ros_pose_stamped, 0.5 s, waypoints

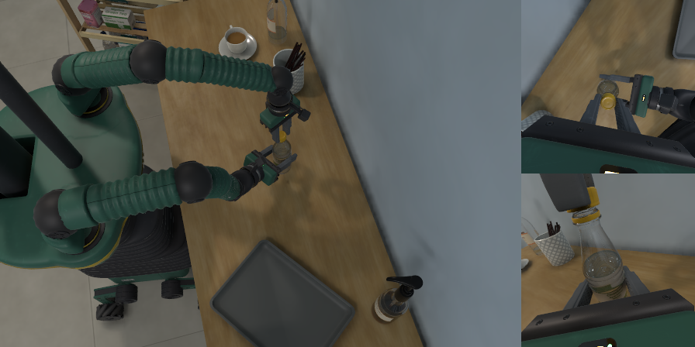R 612 97 838, 68 61 -41, 67 -74 0, 57. L 599 86 972, 0 0 -100, -82 -58 0, 31. Camera 546 -618 2172, -1 44 -90, 99 -9 -6
right_pose: {position: {x: 0.6116, y: 0.0968, z: 0.8376}, orientation: {x: -0.784, y: -0.300, z: -0.508, w: 0.196}}
right_gripper: {position: 0.0569}
left_pose: {position: {x: 0.5992, y: 0.0858, z: 0.9722}, orientation: {x: 0.888, y: -0.459, z: 0.000, w: 0.001}}
left_gripper: {position: 0.0305}

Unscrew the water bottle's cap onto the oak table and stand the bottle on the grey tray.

right_pose: {position: {x: 0.6119, y: 0.0967, z: 0.8389}, orientation: {x: -0.784, y: -0.306, z: -0.504, w: 0.197}}
right_gripper: {position: 0.0534}
left_pose: {position: {x: 0.5992, y: 0.0858, z: 0.9802}, orientation: {x: 0.948, y: -0.319, z: 0.003, w: 0.000}}
left_gripper: {position: 0.0014}
